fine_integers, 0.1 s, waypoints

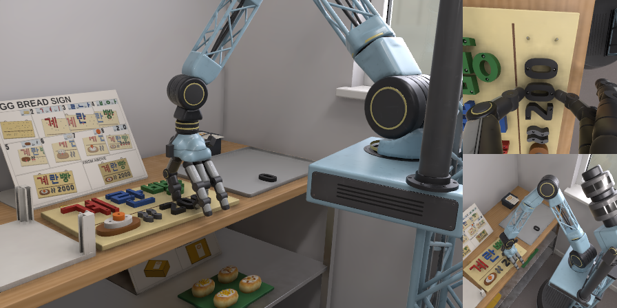R 549 161 39, 0 -1 -100, -99 14 0, 56, tips 0 -41 176, 30 109 169, 0 38 177, -30 109 169. Camera -266 1140 490, 55 -80 -25, -82 -58 3
54880,16058,3924,20501,-23719,131,5619,0,-4102,17576,3034,10901,16880,0,3848,17745,-3034,10888,16902

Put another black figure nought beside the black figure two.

54882,16063,3997,20507,-23711,133,5462,0,-4205,17579,3034,10938,16868,0,3647,17743,-3034,10853,16924
